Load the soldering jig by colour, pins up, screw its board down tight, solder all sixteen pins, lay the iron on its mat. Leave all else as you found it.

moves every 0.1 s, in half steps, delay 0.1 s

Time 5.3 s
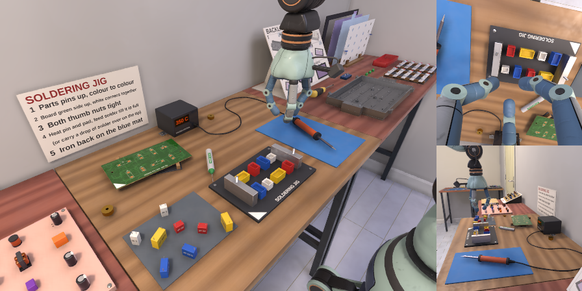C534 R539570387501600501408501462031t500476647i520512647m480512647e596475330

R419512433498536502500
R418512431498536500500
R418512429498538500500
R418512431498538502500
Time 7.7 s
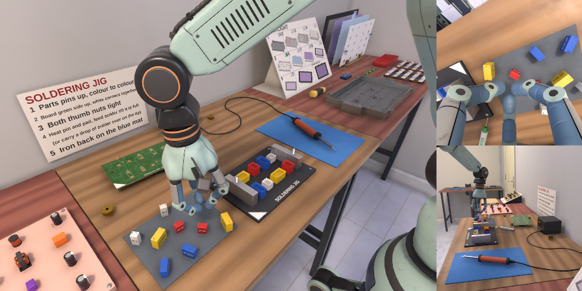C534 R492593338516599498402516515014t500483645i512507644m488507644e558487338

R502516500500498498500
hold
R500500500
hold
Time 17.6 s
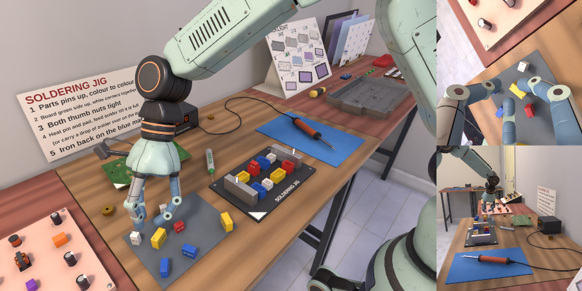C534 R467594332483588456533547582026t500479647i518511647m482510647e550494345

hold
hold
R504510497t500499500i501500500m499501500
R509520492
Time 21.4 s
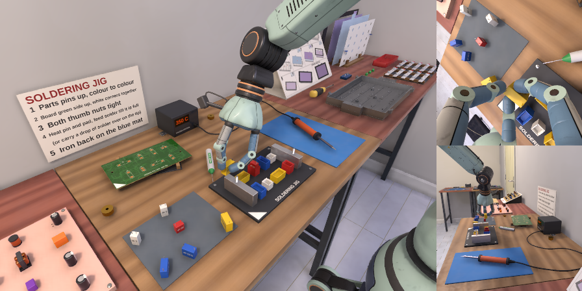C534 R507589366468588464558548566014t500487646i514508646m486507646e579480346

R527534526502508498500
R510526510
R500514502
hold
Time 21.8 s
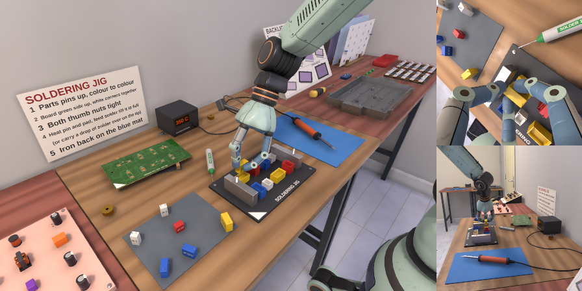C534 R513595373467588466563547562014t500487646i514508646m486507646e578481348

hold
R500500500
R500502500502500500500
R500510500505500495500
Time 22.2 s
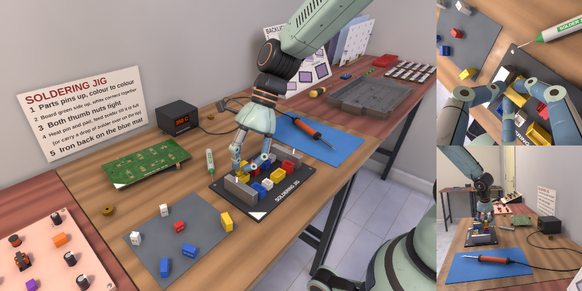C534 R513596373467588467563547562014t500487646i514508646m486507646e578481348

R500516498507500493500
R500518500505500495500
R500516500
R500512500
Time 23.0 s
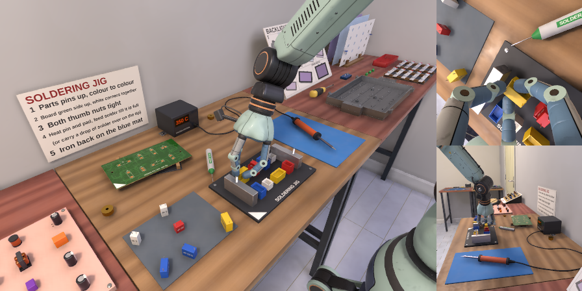C534 R513601373470591470564542564014t500487646i514508646m486507646e576482350

Rt500499500i497499499m503499499
R500502500t500496500i500501500m499501500
Rt500493500i503503500m496503500
Rt500493501i505503501m495504501
Rt500494501i504503500m496503500
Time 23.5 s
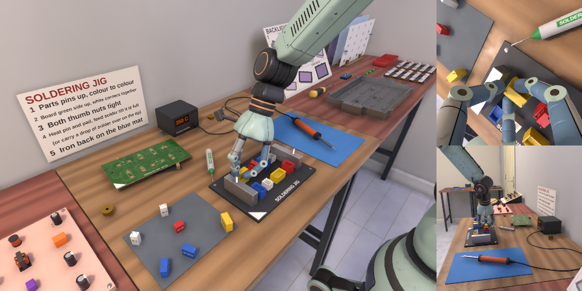C534 R513601373470591470564542564018t500484646i515508646m485508646e576482350

Rt500494501
Rt500494502i501501500
Rt500493502
Rt500499500
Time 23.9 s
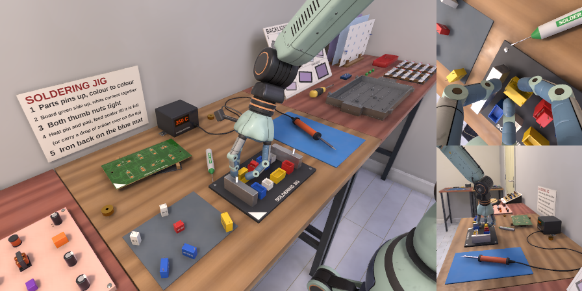C534 R513601373470591470564542564028t500478646i519511646m481511646e576482350

Rt500501500
R500492500t500502500
R500480500
R493466495504502499500t500501500
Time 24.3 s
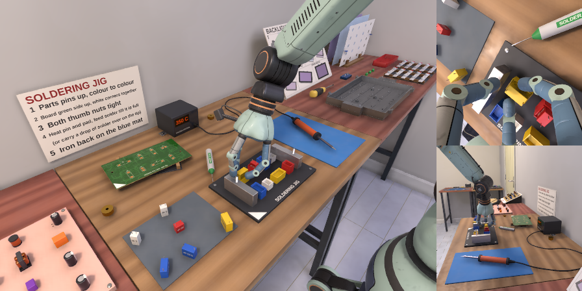C534 R513600373470591470564542564029t500477647i519511646m481511646e576482349

R479458487507508495500
R461460477508514488500
R439468466512518486500
R421480459513520483500
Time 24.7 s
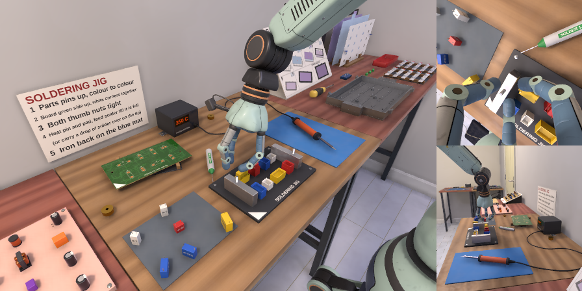C534 R508592369474594477571535561028t500478647i519511646m481511646e579480345

R413492455511520484500
R410498453511522484500
R410500451511522482500
R412502453509522482500
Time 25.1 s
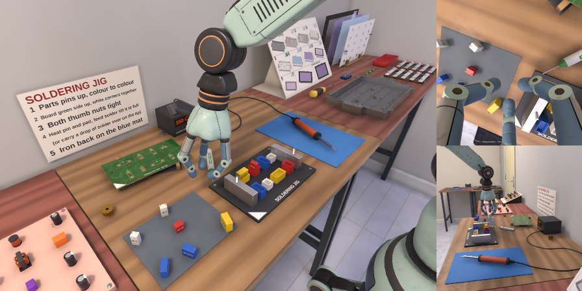C534 R489590360484598490583519552028t500478647i519511646m481511646e571482344

R417504456507520484500
R426508461508518486500
R439514466508516486500
R457518477506514489500
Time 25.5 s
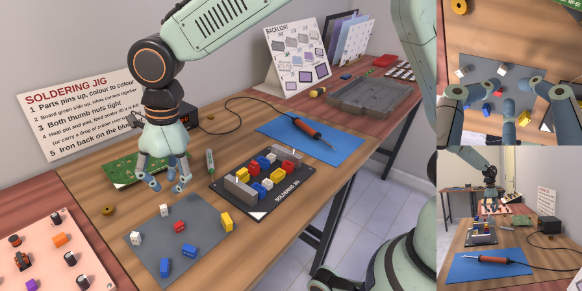C534 R472591351496600498591505541028t500478647i519511646m481511646e554490342

R478520490503508493500
R493516495
hold
R500502500
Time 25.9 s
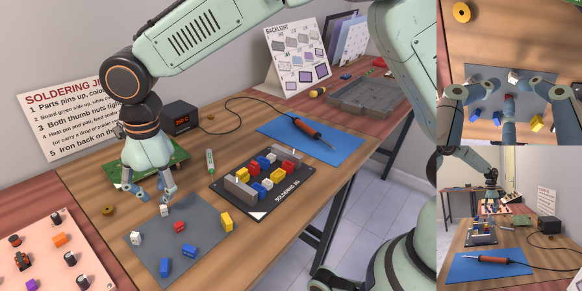C534 R468595349500600501593500536028t500478647i519511646m481511646e546496341

hold
hold
R500510500t500503499i498498499m503499499
R500520500i497498499m503498499
R500528500t500502499i498499499m502499499
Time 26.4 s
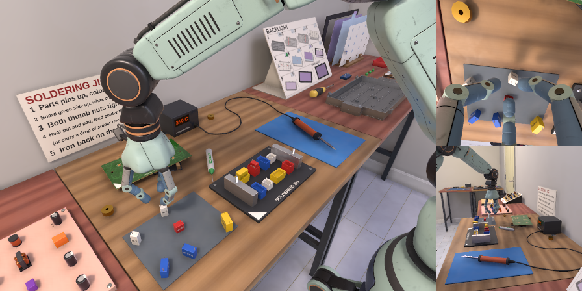C534 R468596349500600500593500536026t500479646i518510646m482510646e546496341

R500530500t500502499i498499499m502499499
R500528500t500501500i499500500m501500500
R500524500i499499500m501499500
R502522500
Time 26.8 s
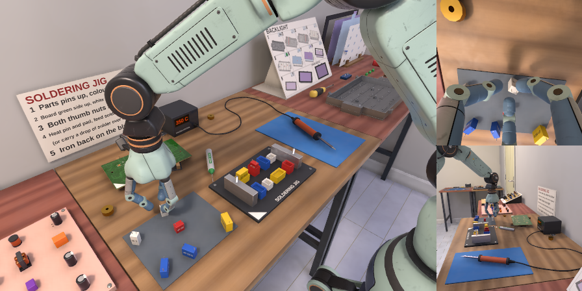C534 R468602349500600500593500536021t500482646i516509645m484509645e544498341

R500516500t500501500i499499500m501499500
R500508500t500498501i501501501m498501501
Rt500498501
hold
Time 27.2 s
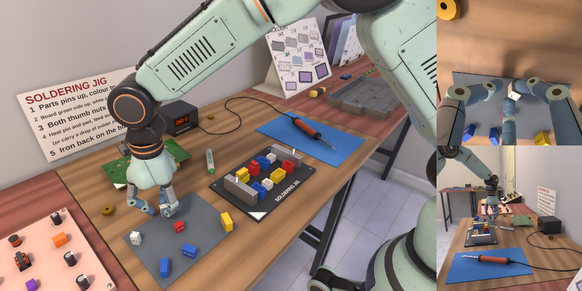C534 R468605349500600500593500536021t500482646i516509646m484509646e542499342

R500500500
Rt500505500i497498500m503498500
hold
Rt500505500i496498500m504498500
Rt500503500i497498500m504498500
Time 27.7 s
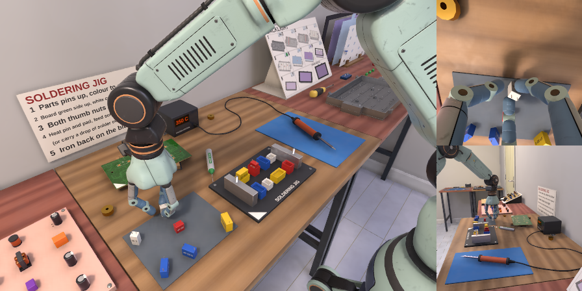C534 R468605349500600500593500536018t500484647i515509646m484509646e542499342

Rt500503499i497498499m503499499
Rt500503499i497498499m503499499
Rt500503499i497498499m503499499
Ri497499499m503499499
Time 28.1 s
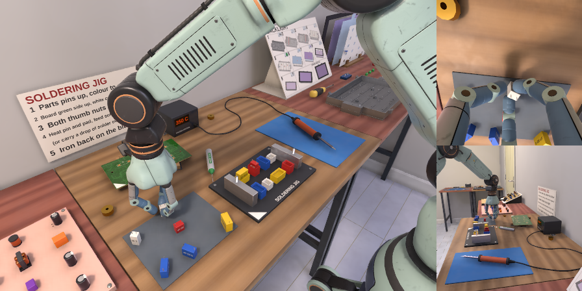C534 R468605349500600500593500536012t500488646i513507646m487507646e542499342

hold
Rt500498501i499501500m501500500
R500498500
R500486500m502500501
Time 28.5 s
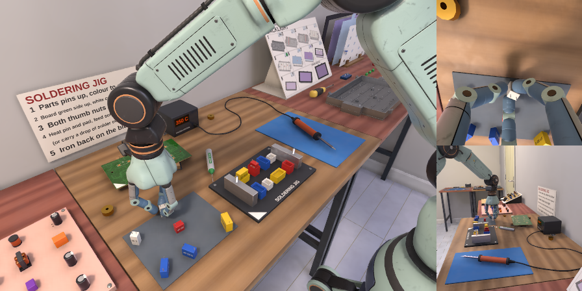C534 R468605349500600500593500536011t500488646i513506646m487507646e542499342

R500474502i498500500
R505460503500498500500t500499500
R512452508500496500500i497500500m503499499
R530440519500492500500
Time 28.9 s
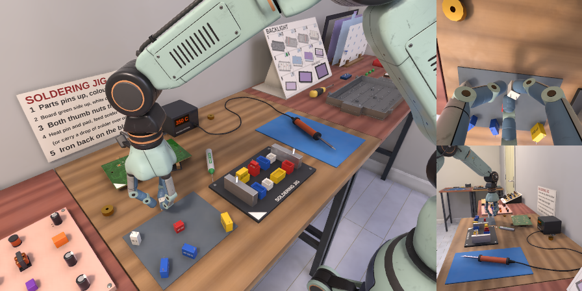C534 R469598349500600500593500537012t500487646i513507647m487507648e545497341

R548440532500486498500
R567458545500486498500m503499498
R579480553500488500500i497500499
R583492556500488500500i496499498m504500498
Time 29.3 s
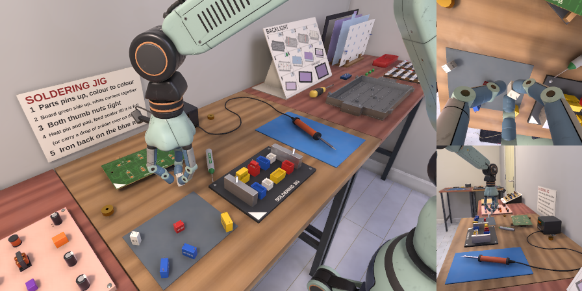C534 R480588357500600500589500545012t500486646i513507648m488506647e555489343

R584498558500488498500
R584500558500488498500
R586500558500486500500
R585500556502486500500
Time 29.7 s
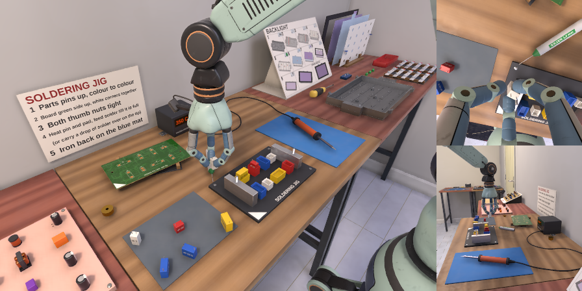C534 R496588368500600500585500552012t500486646i512507647m488507647e568483344

R585500556502488498500
R584500558500488498500i496499498
R584500558500488500500m504500498
R586502558502488500500i495499498
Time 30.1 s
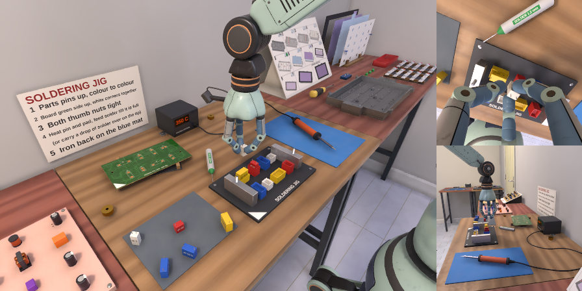C534 R517588382499600499579501561012t500486646i512507647m488507647e578480343

R583508554502488498500
R567524545502488498500m505500498
R549538534502490498500
R526536518
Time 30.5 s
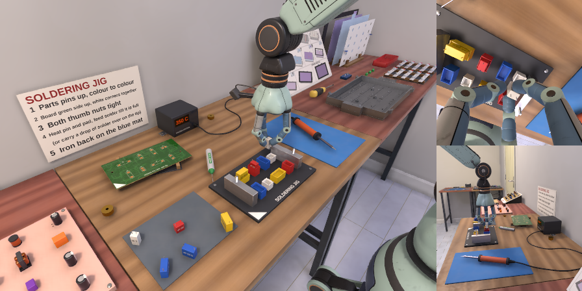C534 R533591393499600500573501568012t500486646i512507647m488507646e583478343

R509528506500498500500
R502514502
R500504500i495500498
hold
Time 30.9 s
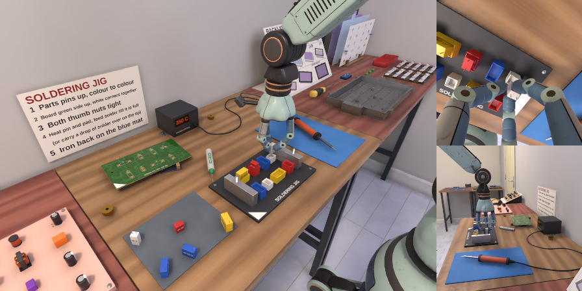C534 R536596394500600500572501569012t500486646i512507647m488507646e582479345

hold
Rm506499498
R500502500
R500510500502498502500i494499497m506499499
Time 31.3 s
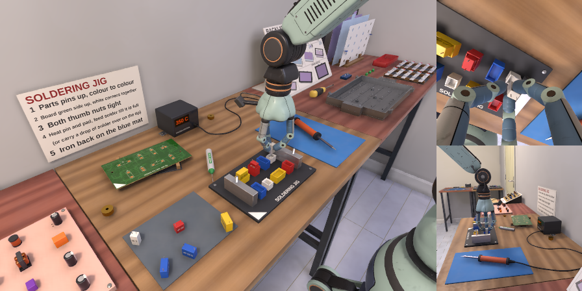C534 R536596394500600500572500569012t500486646i512507647m488507646e582479345

R502516500503496504500
R502516500
R500514502
R500514502m506499497
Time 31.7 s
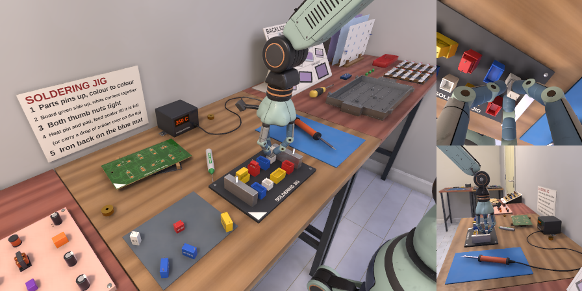C534 R536599394498600501571501571012t500486646i512507646m488507648e581479346

R500512500
R500508500m507500497
hold
Ri494499498
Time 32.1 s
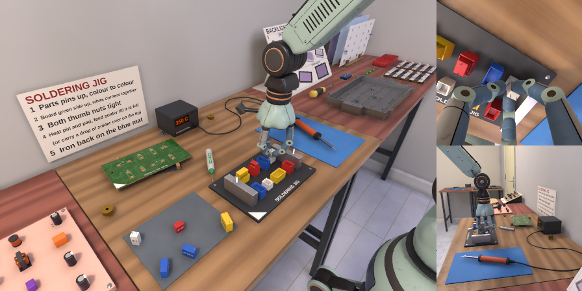C534 R536601394498600501571501571011t500486646i512507646m488507647e580480347

hold
Rt500494500i500503498m501503497
Rt500493500i501503498m500504497
Ri502504498m499504497
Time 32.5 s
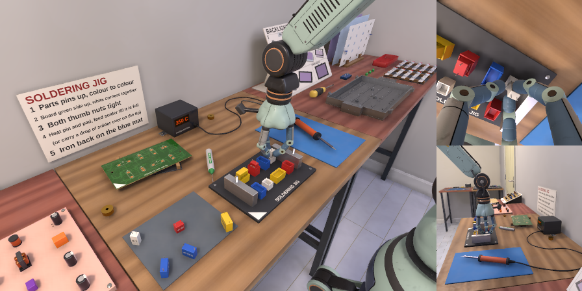C534 R536601394498600501571501571015t500484646i513508646m488508646e580480347

Ri502503499m498503499
Ri502502500m497502500
Ri503500501m497500501
Ri503499502m497499502
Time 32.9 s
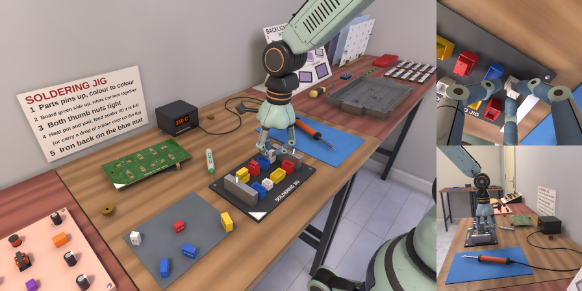C534 R536601394498600501571501571023t500480646i515511645m485511644e580480347

hold
R500498500
R500486500
R498472498500498500500
R490462490498490500500
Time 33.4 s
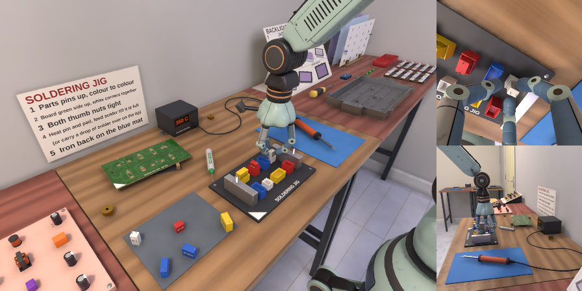C534 R536599394498600501571501571025t500480646i518510647m483510646e581480346

R482460481498480500500
R475466474498470500500
R467476465496466503500
R455484455494466503500
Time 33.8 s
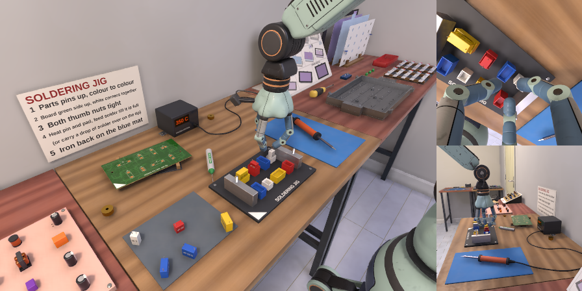C534 R532592390498600499557502582025t500480646i518510647m483510646e584478342

R446492447494466501500
R445498445496466501500
R448500446496466503500
R450500448494466503500
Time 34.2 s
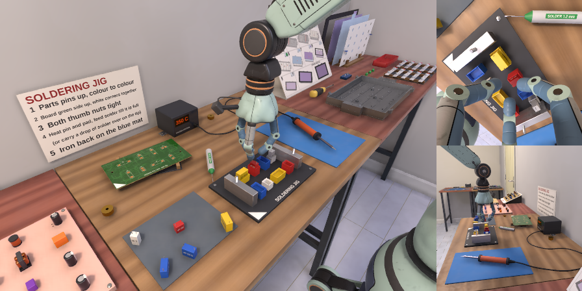C534 R522590380498600496538505593025t500480646i518510647m483510646e582478342

R450500448494464501500
R448500448494464501500
R450500448494466501500
R450500448494466499500
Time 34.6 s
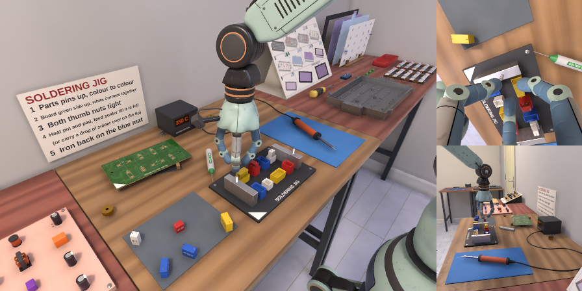C534 R509590367499600492509509599025t500480646i518510647m483510646e577480343

R450500448496464499500
R448502448496464501500
R448502448494466501500
R448500446494466499500
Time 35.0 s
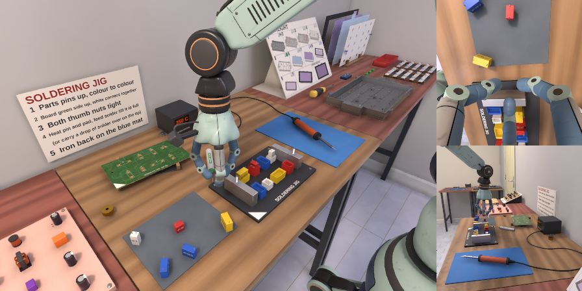C534 R498590355502599489482511598025t500480646i518510647m483510646e569483343

R447502445496466499500
R447504445496466499500
R450508448496468499500
R458516457496468499500
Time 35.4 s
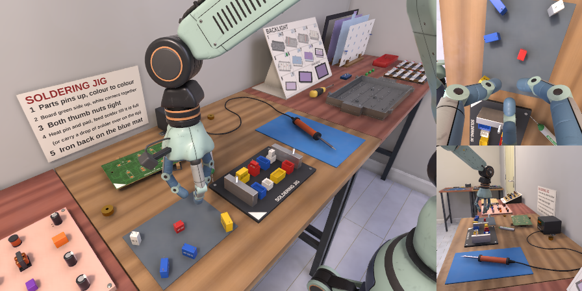C534 R487591343507599487458515589025t500480646i518510647m483510646e559487342

R468522467496470499500
R480524481498480498500
R490522492498490500500
R497512496
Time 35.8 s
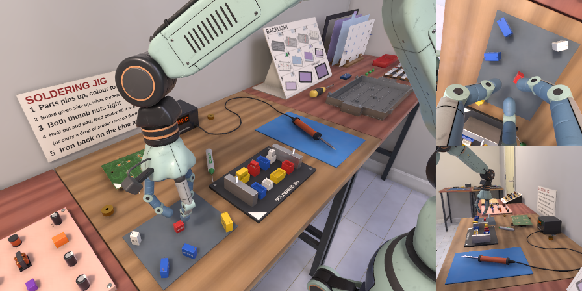C534 R481595337511598486442517580025t500480646i518510647m483510646e551492340

hold
R500500500
hold
R500502500t500496500i503502500m496502500
R500510500
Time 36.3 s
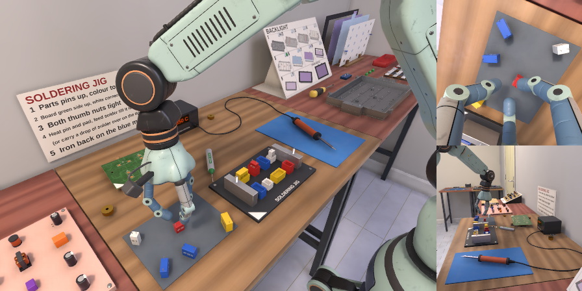C534 R481596337510598486442518579025t500479646i518510647m483510646e550493340

R500518500
R500526500
R500530500
R500528500
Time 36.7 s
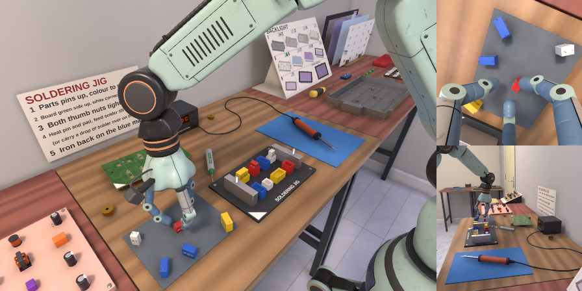C534 R481600337510598486442518579033t500476646i521512647m479512646e548494340

R500526500
R500522500
R500516500
R500508500
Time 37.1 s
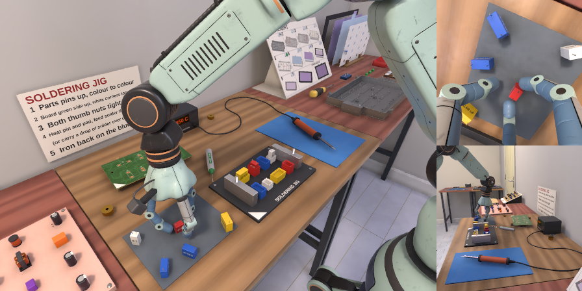C534 R481606337511598486442518579033t500476646i521512647m479512646e546496341

hold
hold
Rt500505500i496497500m503498500
hold
Rt500505500i496497500m503498500
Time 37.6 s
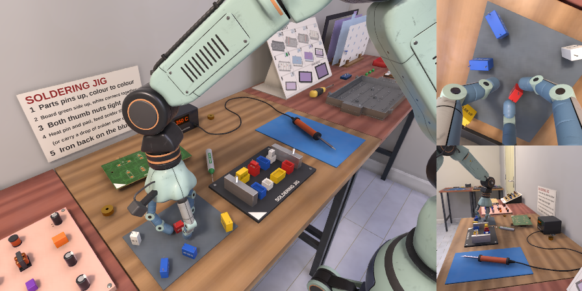C534 R481606337510598486442518579029t500478647i519511647m480512646e546496341

Rt500503500i497498500m504498500
Rt500501500i498499500m501499500
Rt500502499i496498498m503498499
Rt500503499i496498498m503498499
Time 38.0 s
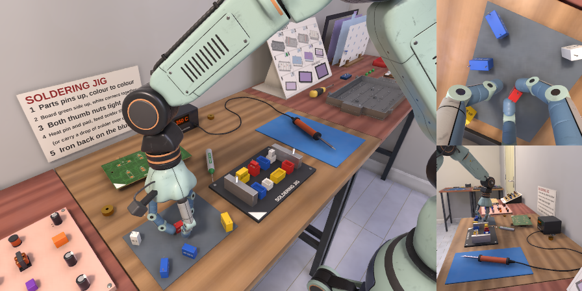C534 R481606337510598486442518579022t500482646i516509647m483510646e546496341

hold
Rm503499499
hold
R500498500
R500486500
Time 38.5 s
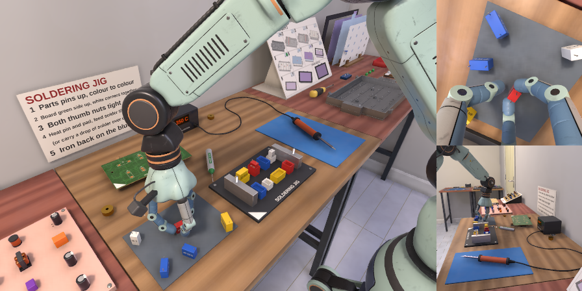C534 R481606337510598486442518579019t500485645i515507646m483509646e546496341

R500472502
R505458505500508500500
R512450508500516500500
R521448513500524500500
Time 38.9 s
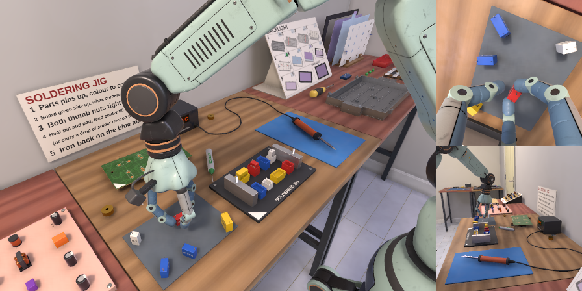C534 R482599338510598486445517582019t500485645i515507646m483509646e548494341

R528454519500530498500
R540466529500536498500
R551478537500536500500
R560488542500536500500
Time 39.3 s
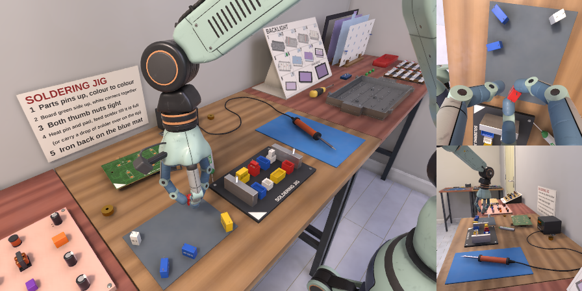C534 R487591342507598484463518591019t500485645i515507646m483509646e558488342

R565494545502536500500
R563498545502536498500
R563500545500536498500
R563500545500538500500
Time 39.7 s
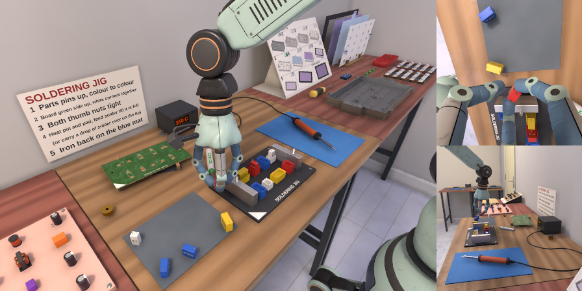C534 R502590352502598483492517598019t500485645i515507646m483509646e570482343

R563500545500536500500
R563500544502536500500
R563500545502538498500
R563498544500538498500
